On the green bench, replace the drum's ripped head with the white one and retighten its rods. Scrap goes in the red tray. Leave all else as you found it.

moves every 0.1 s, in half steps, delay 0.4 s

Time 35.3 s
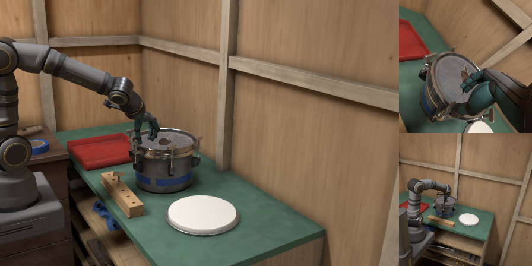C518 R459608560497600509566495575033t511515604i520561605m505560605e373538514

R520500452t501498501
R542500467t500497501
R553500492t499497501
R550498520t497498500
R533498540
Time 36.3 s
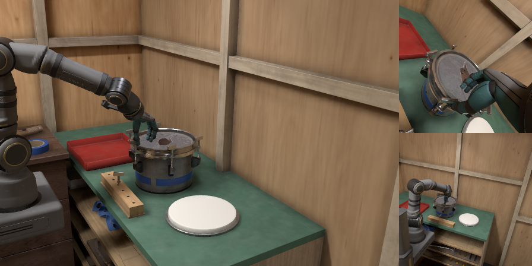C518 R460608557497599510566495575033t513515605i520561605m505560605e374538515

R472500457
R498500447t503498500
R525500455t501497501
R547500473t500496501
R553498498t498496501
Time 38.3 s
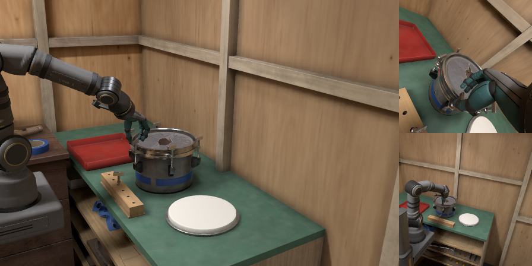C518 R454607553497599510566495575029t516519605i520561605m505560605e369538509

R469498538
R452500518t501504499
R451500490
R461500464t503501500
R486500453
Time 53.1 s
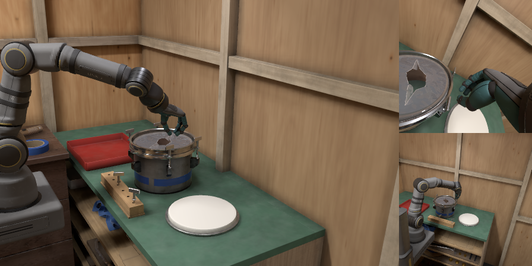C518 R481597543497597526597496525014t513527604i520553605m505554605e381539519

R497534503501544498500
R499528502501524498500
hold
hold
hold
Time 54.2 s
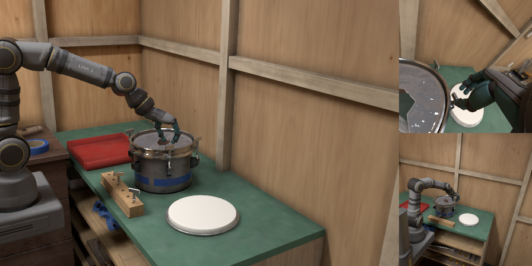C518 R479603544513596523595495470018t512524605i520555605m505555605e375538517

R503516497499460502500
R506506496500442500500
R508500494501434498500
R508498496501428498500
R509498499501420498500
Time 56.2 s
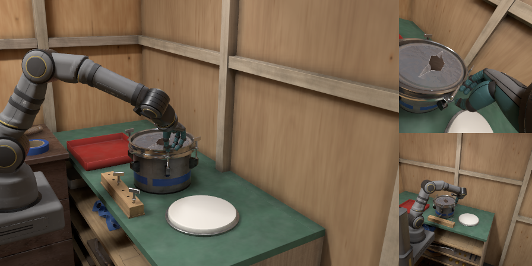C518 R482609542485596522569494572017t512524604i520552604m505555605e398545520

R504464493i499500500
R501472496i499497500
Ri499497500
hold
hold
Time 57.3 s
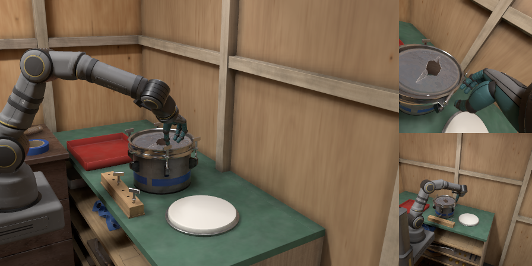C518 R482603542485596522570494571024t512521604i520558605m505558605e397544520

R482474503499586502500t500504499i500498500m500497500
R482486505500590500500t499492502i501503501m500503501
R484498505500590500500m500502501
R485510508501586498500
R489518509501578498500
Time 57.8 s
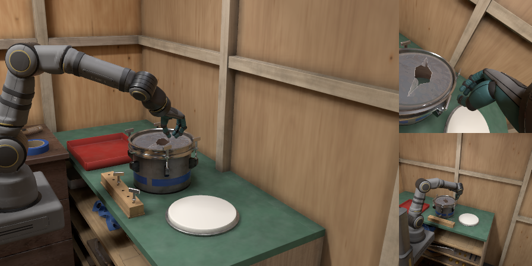C518 R481598542494596526591495541010t513530603i519552604m505553604e383539518

R494526506501560498500
R497534503499542497500
R500528500
hold
R502506501500504500500
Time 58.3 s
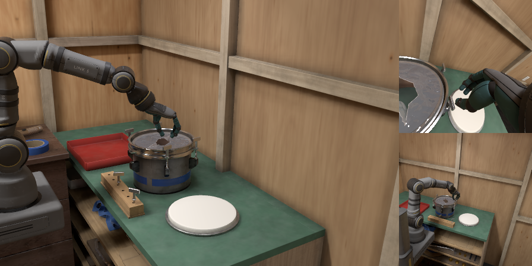C518 R477599543509596525598496480017t512524604i520554605m505555605e373538516

hold
hold
hold
R501512498
R501524498
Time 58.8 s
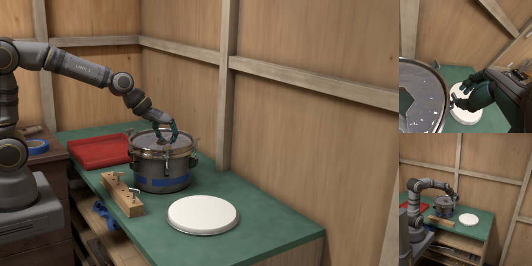C518 R477603543513596523595495470018t512524604i520554605m505555605e374538517

R499534496
R501536496500496500500
R501528496499478502500
R503516497499458502500
R505506497500442500500
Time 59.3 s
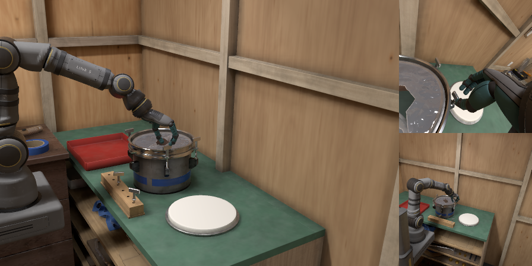C518 R477606543513596523595495470018t512524604i520554605m505555605e374538517

R508500496501434498500
R508498496501428498500
R509498499501420498500
R511496499503414499500
R513496500503412499500
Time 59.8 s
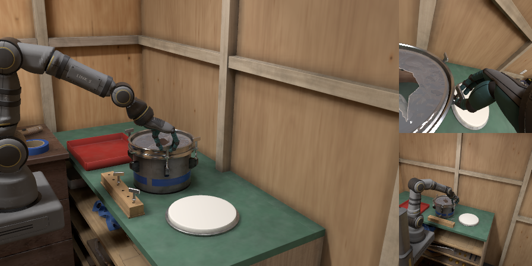C518 R477610543505597525600496496018t513524604i520554605m505555605e377538517

R512496502503414499500t496502500i500499500
R510498503503416499500t495504499
R506498506503434499500t497505499
R503500505503458499500t499505499i501498500
Rt501502500
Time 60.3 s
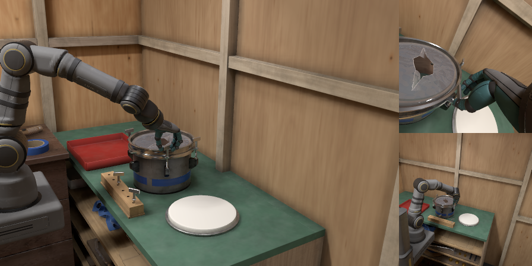C518 R479609542491597524587496549022t514520605i520556605m505555605e388541519

Rt502500500
R494500504t502499500
R494500504499498502500i502500500
Ri502501500
hold
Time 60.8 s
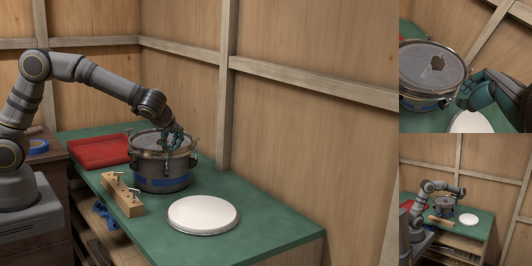C518 R480609542485596522569494572017t512525604i519554605m505555605e396544519

hold
R500492500t500496500i502505501m500503500
R505482497500500500500i502506501
R506468496i502507501
R505458497500504500500t500502500i500501500m500498500
R501452498500520500500t500508499i498494499m500496499
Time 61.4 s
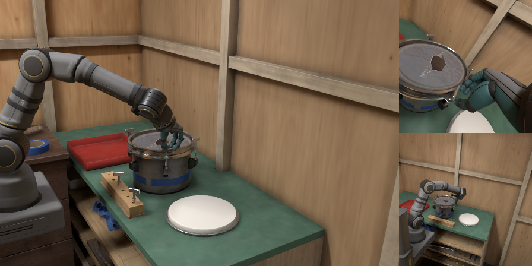C518 R480609542485596522569494572018t513523604i520554605m505555605e396544519

R496450501500540500500t502519495i497487497m500491497
R491454503500564500500t500502500i499497500m500498500
R486460504499582502500t499495502i500503501m500502501
R484476505499592502500i501505501
R484490505499596502500
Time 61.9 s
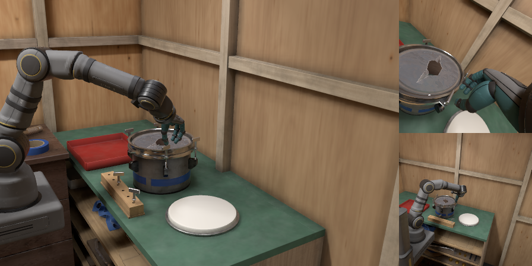C518 R481601542487596523575494566011t513529603i520552605m505553604e393543519

R486508506500592500500t500498500
R487518506501584498500
R491530508499564496500
R496536507499544496500
R499528504501524498500
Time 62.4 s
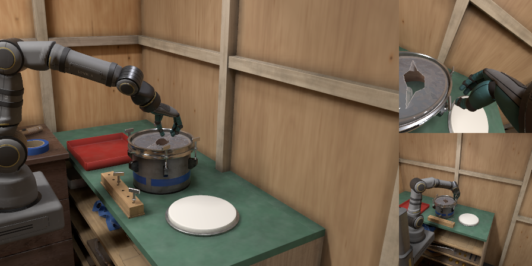C518 R478597542500597526599496512017t512524605i520555605m505555605e376538516

R502518501
hold
hold
hold
hold
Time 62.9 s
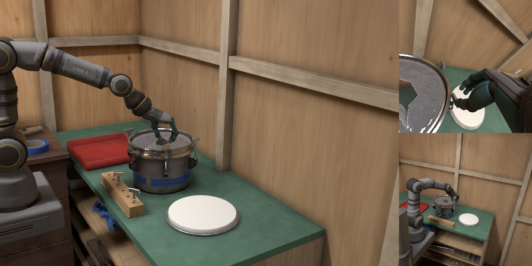C518 R477603543510596525598495481018t512524604i520555605m505555605e373538516

R501510498
R501522498
R499534497
R501536498499498502500t500503500i500498500m500498500
R501528498499486502500t501505499
R503516497499470502500t502516495i499492498m500493497
R505506497500458500500t500504499i499498499m500498499
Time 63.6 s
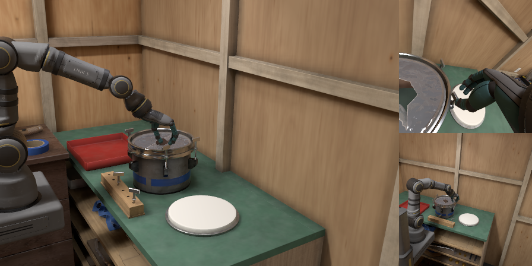C518 R477605543510596525598495481018t512524604i520555605m505555605e374538517

R507500498501452498500t501510497i499495499m500496499
R507500498501452498500t500514495i499493498m500495499
R507498498501450498500t499515494m499495498
R509498499500450500500t497512496i499494498m500498499
R511498499500450500500t497506498i500496499m500502501
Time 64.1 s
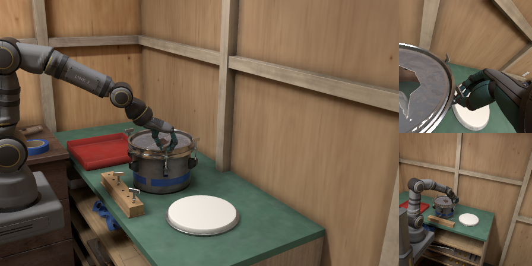C518 R476609543505597525600496496009t514529603i520552605m505550604e376538517

R511498499501450498500t498502500i500499500m500504502
R509498499503450499500m500502501
R508500501503450499500t501500500m500502501
R509500499502450501500t500495501i501503501m500504501
R508500501500450500500t500494501m500503501
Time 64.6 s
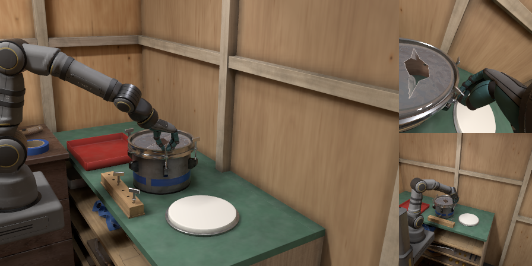C518 R477609542496597525596496529003t513532603i519549604m505547603e382539518

R506500500500456500500t499495501
hold
Rt499500500
Rt500501500
hold
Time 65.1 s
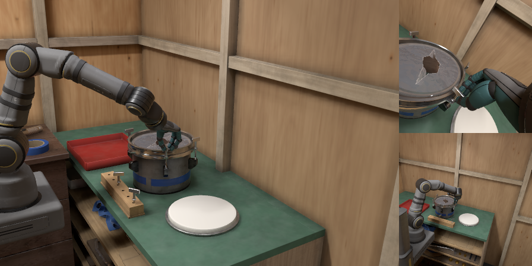C518 R478609542489597524580495560013t513527604i520552605m505552605e391542519

hold
R502500501500486500500
R504500501500468500500
R505500504500454500500
R507500504500448500500
R505500504500450500500
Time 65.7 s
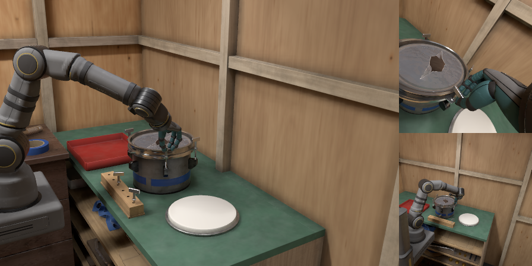C518 R479609542487597523574495567013t512526605i520552605m505552605e393543519

R504500506502450501500t499502500
R504500506502452501500t499502499
R504500506500452500500
R503500505500462500500t499502499
R501500503500476500500
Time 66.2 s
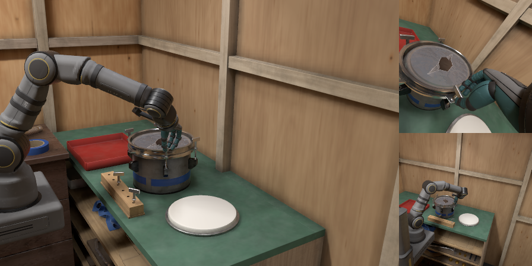C518 R479609543481597517551495586014t513525605i520552605m505552605e403548519

hold
Rt499503500
hold
hold
hold
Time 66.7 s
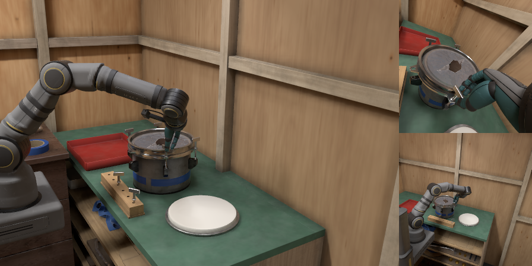C518 R479609543477597512526495596014t513526604i520552605m505552605e410553519

Rt500502499
Rm500501500
R510496509t500495499i500506500m500507500
R520492521t500491499i500508500m500509500
R528492536t500491500
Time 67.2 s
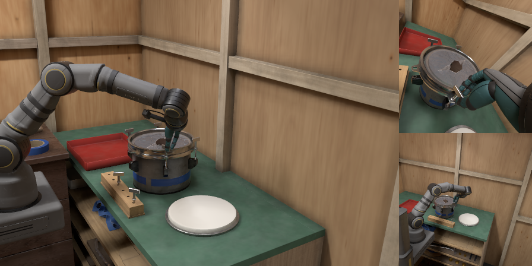C518 R479609543477596512526494596013t512527605i520552605m505552605e410553519

R524494550t499494500
R506498552t499497500
R483498551
R462498532500500500500t500502500
R448498511t501503500
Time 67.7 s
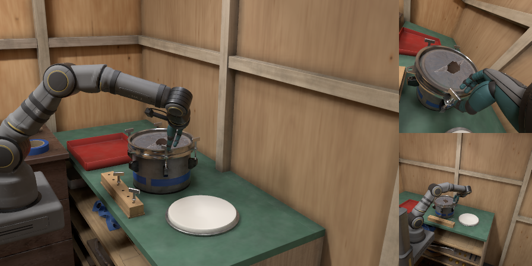C518 R482608547476596512526495596031t513516604i520560605m505560605e413555520

R453498483t502504500
R465498459t503503500
R493500449t503501500
R520500450
R541500469
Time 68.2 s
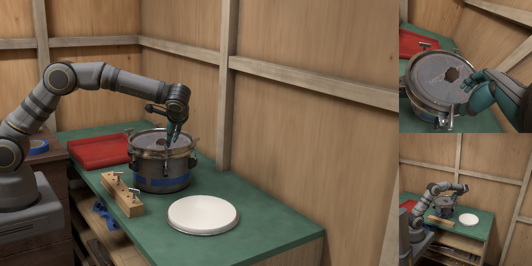C518 R478608554477596512526495596031t510516604i520560605m505561605e407551521

R553500492t500497501
R546500519t498497501
R533500542
R504500552t497501500
R478500550t497503499
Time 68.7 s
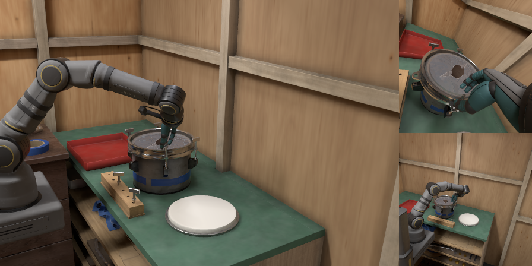C518 R478608546476596512526495596029t515519604i520560605m505561605e410553519

R457498528
R446498504t500504499
R455498475
R472498455t503501500
R500500448t503499501
